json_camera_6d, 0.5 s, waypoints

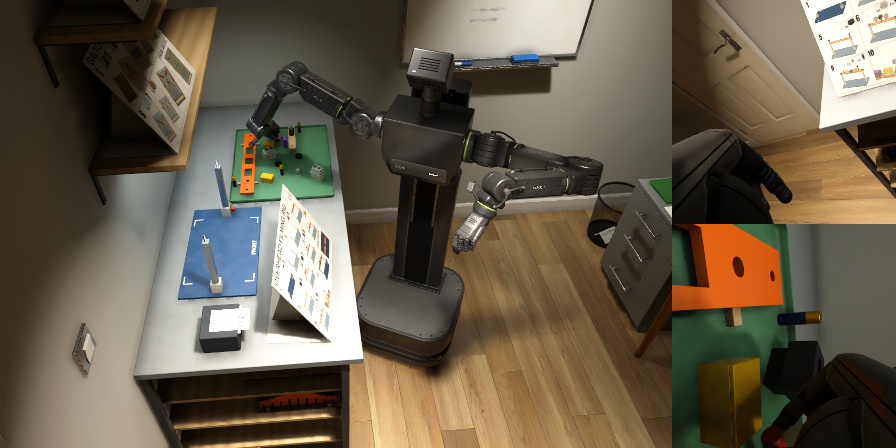R -247 -363 2333, 59 40 70, -37 -64 67, 4, tips 13 28 104, 13 51 106, 6 38 53, -9 35 48, -18 34 43. L 350 66 1535, 2 72 69, 75 -46 47, 14, tips 13 -21 105, 12 -58 105, 6 -36 62, -9 -34 56, -18 -33 50. Base. Camera 1386, -2 -72 -69
{"right": {"position": [-0.247, -0.363, 2.333], "rotation": [-0.719, 0.658, 0.226, -0.372, -0.638, 0.674], "gripper": 0.004, "thumb": [0.013, 0.028, 0.104], "index": [0.013, 0.051, 0.106], "middle": [0.006, 0.038, 0.053], "ring": [-0.009, 0.035, 0.048], "little": [-0.018, 0.034, 0.043]}, "left": {"position": [0.350, 0.066, 1.535], "rotation": [-0.660, -0.511, 0.552, 0.752, -0.463, 0.470], "gripper": 0.014, "thumb": [0.013, -0.021, 0.105], "index": [0.012, -0.058, 0.105], "middle": [0.006, -0.036, 0.062], "ring": [-0.009, -0.034, 0.056], "little": [-0.018, -0.033, 0.050]}, "base": [0.000, 0.000, 0.000]}

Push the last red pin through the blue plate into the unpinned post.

{"right": {"position": [-0.268, -0.433, 2.253], "rotation": [-0.707, 0.676, 0.208, -0.395, -0.622, 0.676], "gripper": 0.000, "thumb": [0.014, 0.039, 0.101], "index": [0.015, 0.040, 0.102], "middle": [0.006, 0.037, 0.053], "ring": [-0.008, 0.034, 0.048], "little": [-0.017, 0.033, 0.044]}, "left": {"position": [0.350, 0.066, 1.535], "rotation": [-0.659, -0.511, 0.551, 0.752, -0.463, 0.470], "gripper": 0.015, "thumb": [0.013, -0.021, 0.105], "index": [0.012, -0.058, 0.105], "middle": [0.006, -0.037, 0.062], "ring": [-0.009, -0.033, 0.055], "little": [-0.017, -0.033, 0.050]}, "base": [0.000, 0.000, 0.000]}
